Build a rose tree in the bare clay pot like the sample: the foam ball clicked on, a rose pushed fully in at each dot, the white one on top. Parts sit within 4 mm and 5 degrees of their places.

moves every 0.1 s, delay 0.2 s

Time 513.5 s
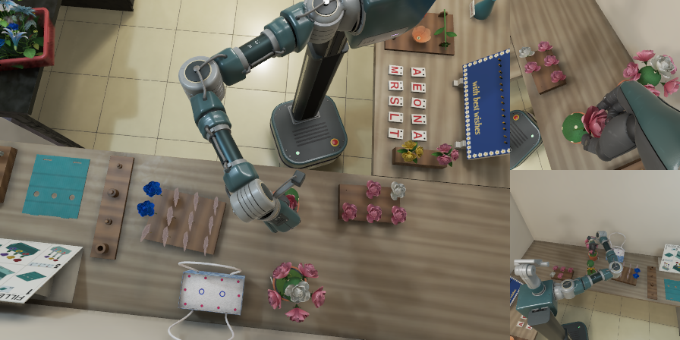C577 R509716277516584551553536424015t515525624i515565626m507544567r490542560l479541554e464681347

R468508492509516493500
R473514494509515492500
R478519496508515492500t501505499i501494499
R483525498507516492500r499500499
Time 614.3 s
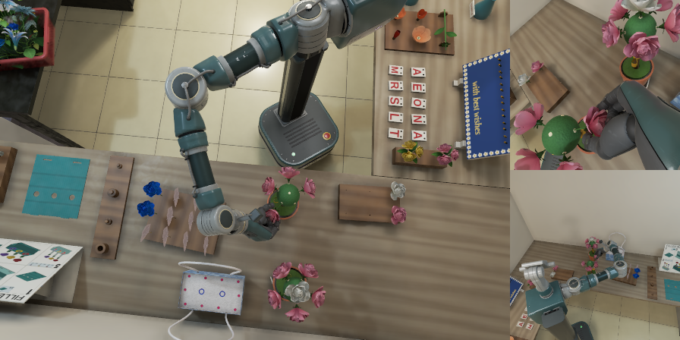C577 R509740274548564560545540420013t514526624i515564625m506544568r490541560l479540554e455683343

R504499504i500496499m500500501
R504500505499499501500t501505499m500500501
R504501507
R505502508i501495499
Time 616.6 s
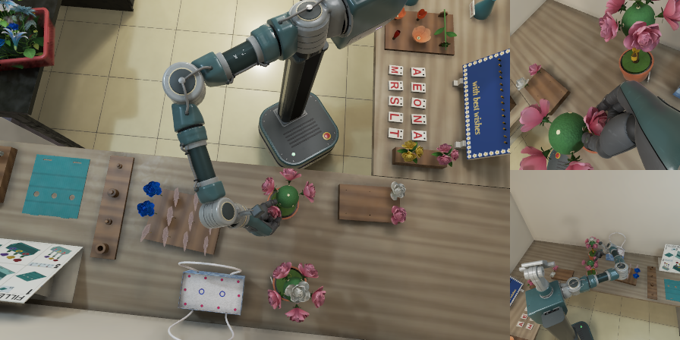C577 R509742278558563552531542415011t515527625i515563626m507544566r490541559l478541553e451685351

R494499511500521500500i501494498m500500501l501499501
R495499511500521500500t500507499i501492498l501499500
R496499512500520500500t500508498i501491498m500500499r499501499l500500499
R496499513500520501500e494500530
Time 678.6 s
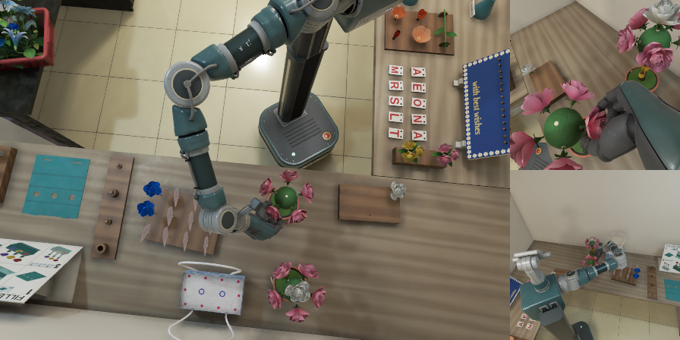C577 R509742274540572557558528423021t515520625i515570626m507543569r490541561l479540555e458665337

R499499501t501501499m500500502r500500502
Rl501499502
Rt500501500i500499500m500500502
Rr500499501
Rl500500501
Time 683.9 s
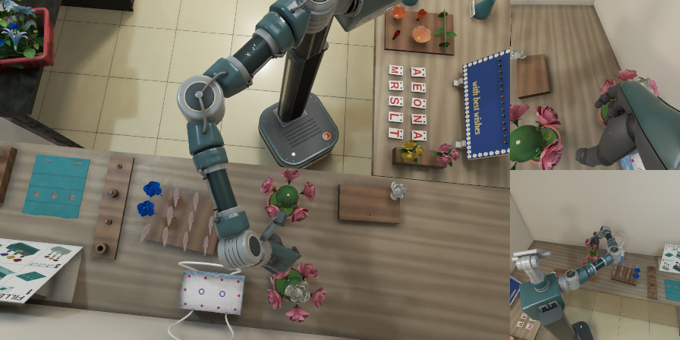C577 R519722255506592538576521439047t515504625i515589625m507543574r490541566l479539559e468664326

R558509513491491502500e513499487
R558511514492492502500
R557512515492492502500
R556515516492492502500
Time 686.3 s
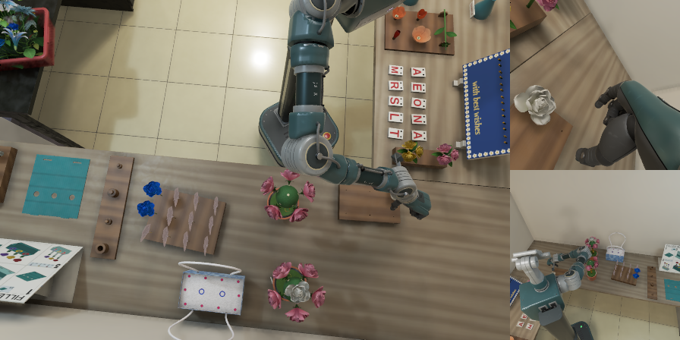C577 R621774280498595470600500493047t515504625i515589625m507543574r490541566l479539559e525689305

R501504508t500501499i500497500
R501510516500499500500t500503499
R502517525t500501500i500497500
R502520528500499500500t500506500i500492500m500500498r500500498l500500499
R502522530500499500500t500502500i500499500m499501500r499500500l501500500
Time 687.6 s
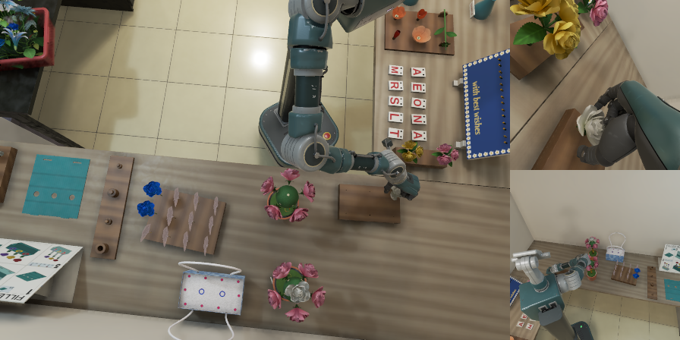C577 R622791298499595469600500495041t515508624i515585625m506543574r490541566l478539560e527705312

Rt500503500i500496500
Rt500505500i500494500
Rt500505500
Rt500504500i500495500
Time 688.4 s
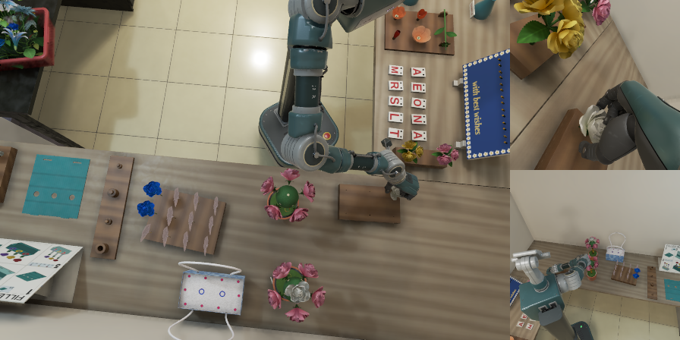C577 R622792298499595469600500495029t515515624i515576625m506543574r490541566l478539560e527705312

Rt500504500i500496500
Rt500504500i500496500
Rt500501500i500499500
Rt500503499i500497499r500500499l501500499
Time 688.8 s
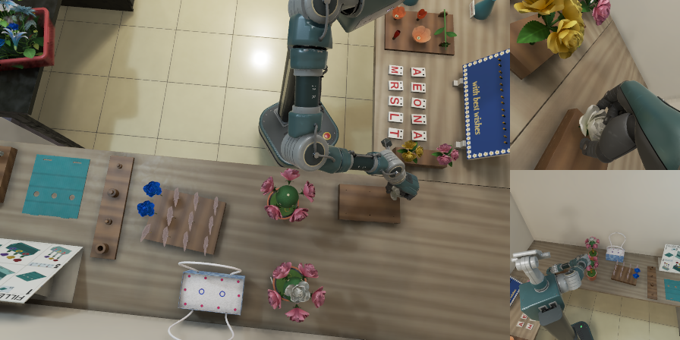C577 R622792298499595469600500495023t515519624i515572625m506543574r490541566l479539560e527705312

R500498501t501507499i501493499m500500497r500500497l501500497
R500490501
R501481501i501493499m500500497r500500497l501500497
R501472501i501493499m500500497r500500497l500500498
R501468501t500504500i500495499m500500497r500500497l500500498
R500472501m500500497l500501498
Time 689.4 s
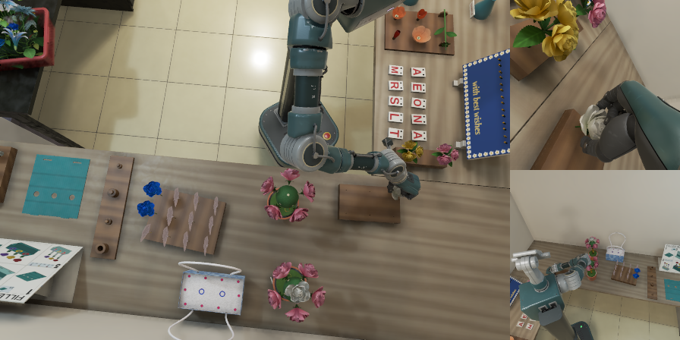C577 R622785298499595469600500495019t515522624i516568625m507543570r490540562l479539556e525702311

R500480501r500501499
R500490502m500501500
Rt500504500
hold
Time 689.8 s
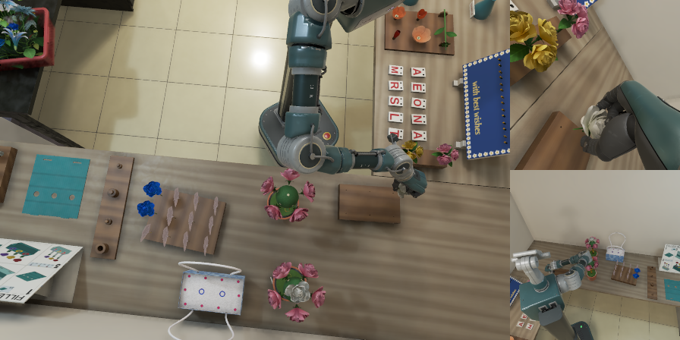C577 R622776298499595469600500495019t515522624i515568625m507544567r490541560l479540554e523698308

hold
Rt500504499i501495500l500500501
hold
R500498501
R494492501500501500500
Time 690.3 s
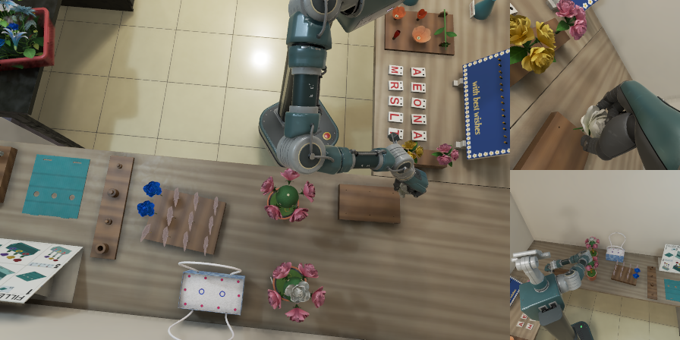C577 R622777298499595469600500495018t515523624i515568625m507544568r490541560l479540555e523698308

R486483501500502500500e485488496
R475474502500503500500e474483496
R467469502500503500500e465479497
R460466502500503500500e458477500
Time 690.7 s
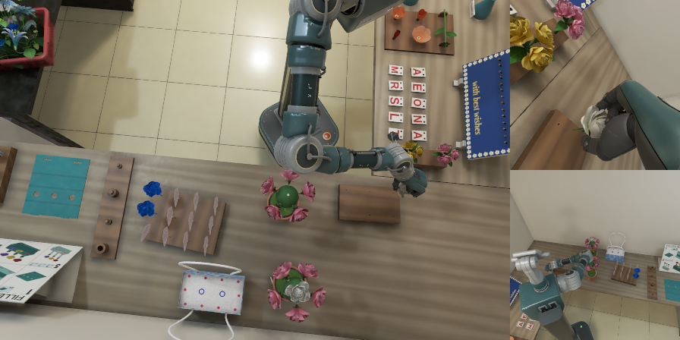C577 R617771298498595469600500493018t515523624i516567626m507544568r490541560l479540555e517694307

R458464502500503500500e456474503
R457464502500503500500t500505499i500495499
R456465501t500506499l500500499
R456466500501502501500t500507499i500494498m500500499r499500499
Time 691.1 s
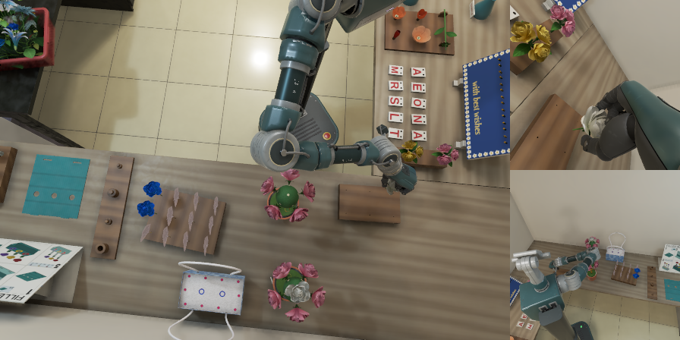C577 R600757298497595469599499488017t515523624i516567626m507544568r490541560l479540555e499684309

R456465500501502501500i500493498r499501498
R456465499500502501500t501507499m500500498l500500498
R456465498500502500500m500500498r500501498
R455466498500503500500l501501499
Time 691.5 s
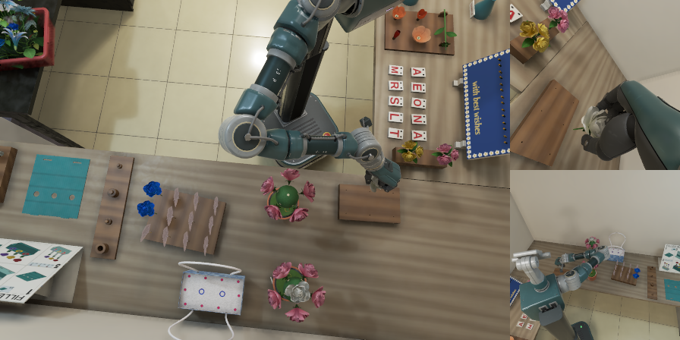C577 R581743298496595469599500486016t515524624i515566625m507544567r490542559l478541554e481673316

R455466497t500507499m500500499
R455467496500502501500
R455468495501502501500
R454469495501503500500
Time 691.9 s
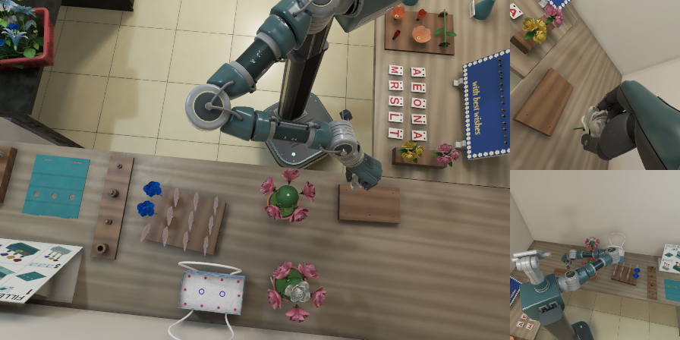C577 R565731297495595469599499483015t515525624i515566625m507544565r490542558l479541553e463665331

R454469494500503500500
R453470493500503500500
R452473492e480498543
R450479490500503501500e483502541
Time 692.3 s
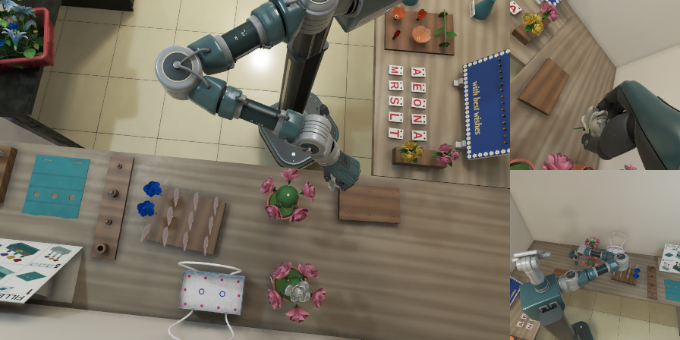C577 R544717294494595470598499479015t515525624i515566625m507544565r490542558l479541553e451661350

R451487489500504500500e488503537
R459503490500504500500i501493499e492501528
R469517493500504501500
R483523497500503501500
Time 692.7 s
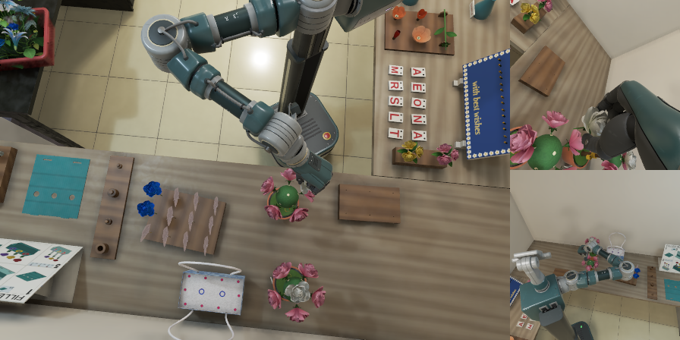C577 R524712289493595470597499475014t515526624i515566625m507544565r490542558l479541553e446662364

R494519499
R500511501500501500500
hold
R502500501
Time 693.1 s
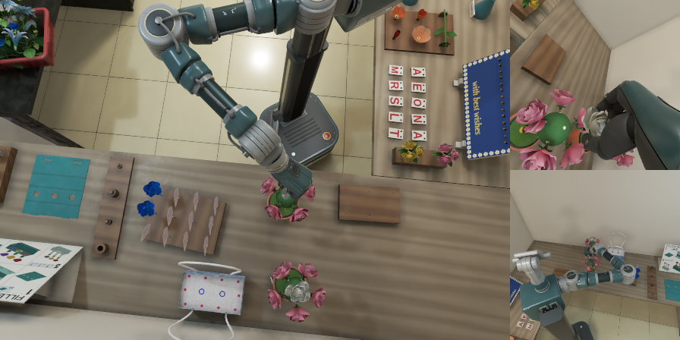C577 R519719288492595471596500472014t515525624i515565625m507544565r490542558l479541553e446661366

Rt500507499i501493499
hold
hold
hold
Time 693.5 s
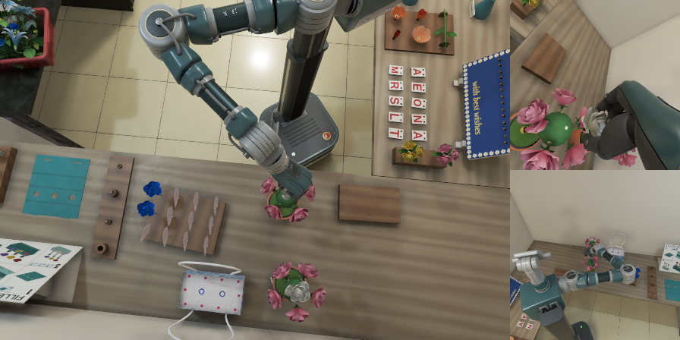C577 R519719288492595471596500472014t515526624i515565625m507544565r490542558l479541553e446661366

hold
hold
R502503498502500496500
R502506496503500493500
R501508496502500494500
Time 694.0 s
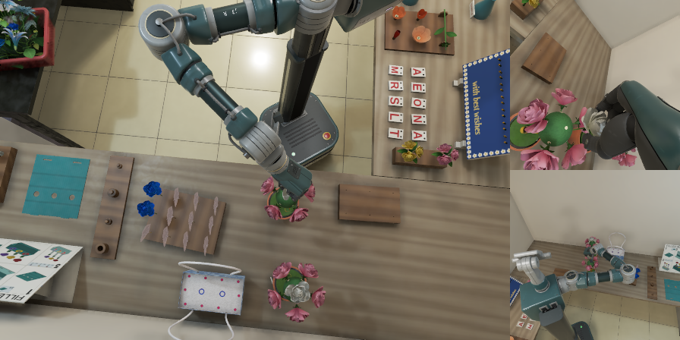C577 R520720287495596472596497472014t514526624i515565626m507544565r490542558l479541553e446661366

R501507500
R501505502
R502503502
R501509501
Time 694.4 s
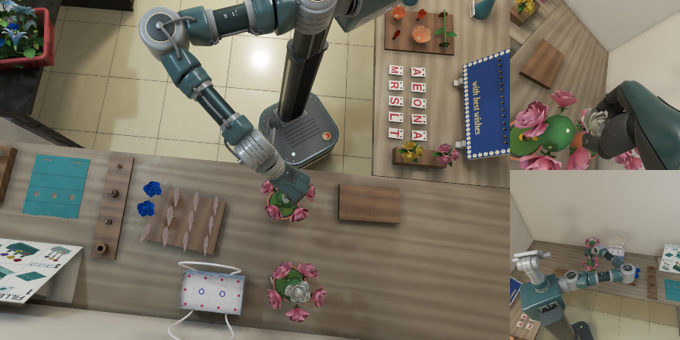C577 R520723287498596474596494472013t514526624i515565626m507544565r490542558l479541553e446661365

R501515501
R500513501
Rt502508498i501492498
hold
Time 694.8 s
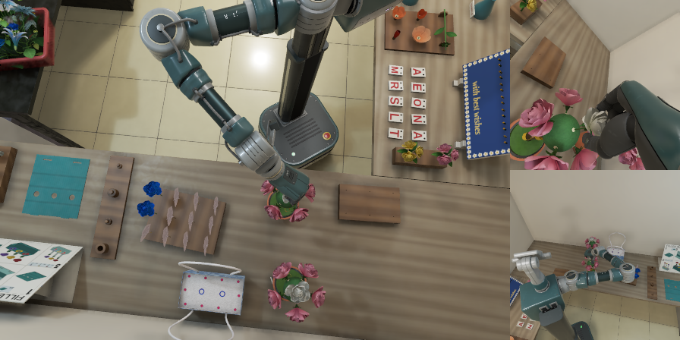C577 R520727286498596473596494472012t514527624i515563625m507544564r490542558l479541553e446661364

hold
hold
hold
R502498501
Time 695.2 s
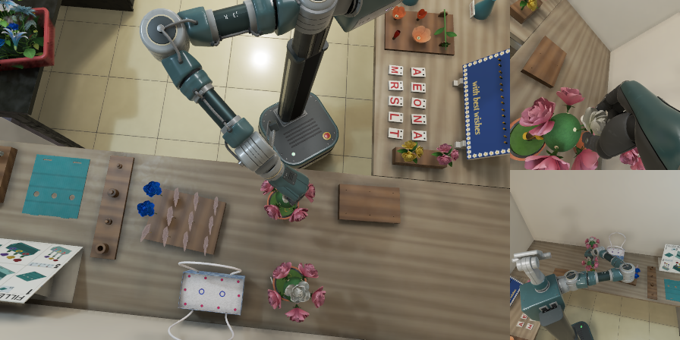C577 R520727286498596473596494472011t515528624i515563625m507544564r490542558l479541553e446661364

R502497501
R502496502
R501495502
R501493502
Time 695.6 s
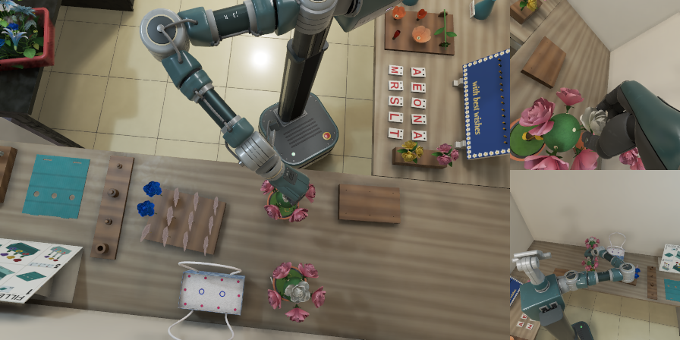C577 R520727286498596473596494472011t516528624i515563625m507544564r490542558l479541553e446661364

R501493502
R502494504t499506499
R501495507
R501497506
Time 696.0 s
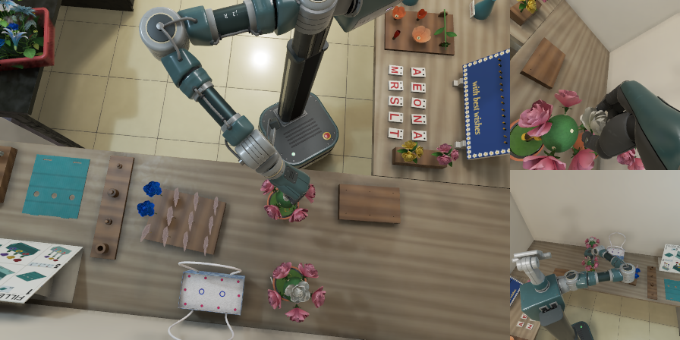C577 R520724287498596473596494472010t516528624i515563625m507544564r490542558l479541553e446661365

hold
hold
hold
R500499499505500499500
R499497498510500498500
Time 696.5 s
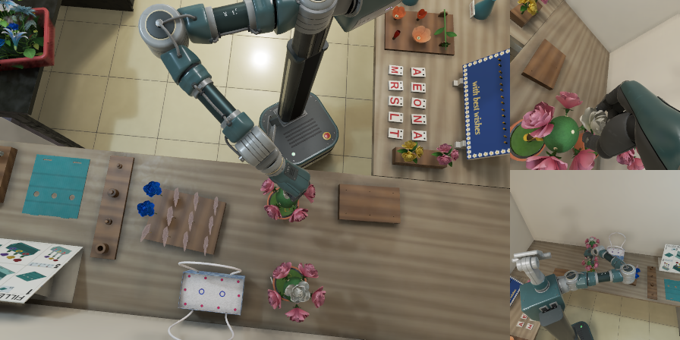C577 R520724288498596473596494472010t515528624i516562625m507544564r490542558l479541553e446661366

R499496496512500497500
R499496496512500497500
R500497498508500499500
R501498501
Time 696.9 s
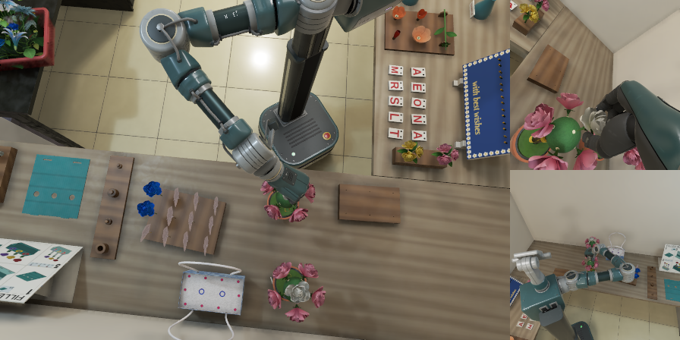C577 R519723287502599488595495471010t515528624i516562625m507544564r490542558l479541553e447661362

hold
R501500503
R500507502
R500514501
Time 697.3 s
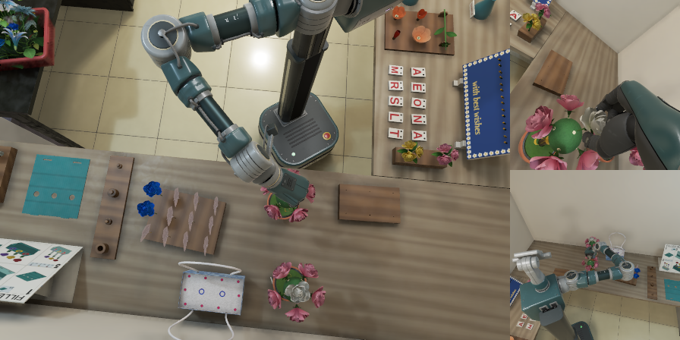C577 R520722287502600491595496471010t515528624i516562625m507544564r490542558l479541553e447661361

R501512501
hold
hold
hold
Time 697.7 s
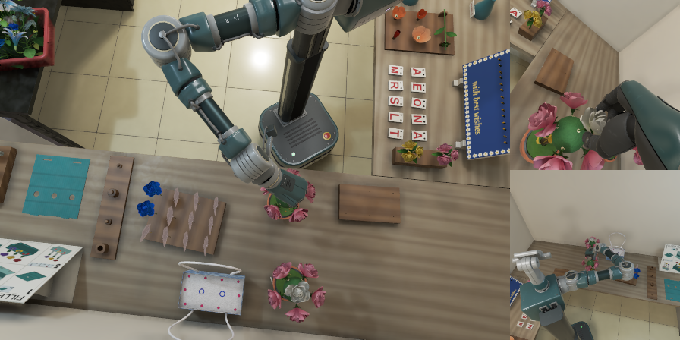C577 R520727287502600491595496471010t515528624i516562625m507544564r490542558l479541553e447661360

hold
R501497499500500499500
R502495497
hold
R502499500
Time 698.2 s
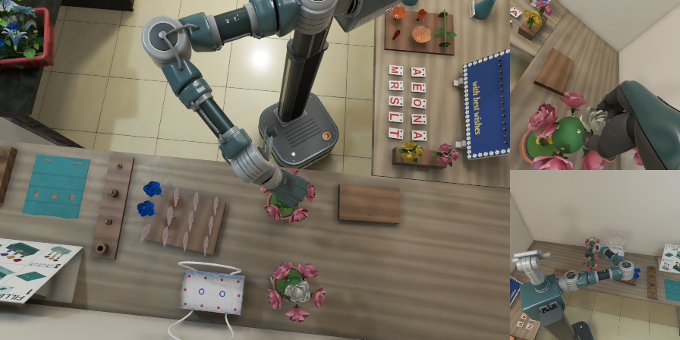C577 R520726287503600491595495471010t515528624i516562625m507544564r490542558l479541553e448661359

R501507501
R501514501
R501512501
hold
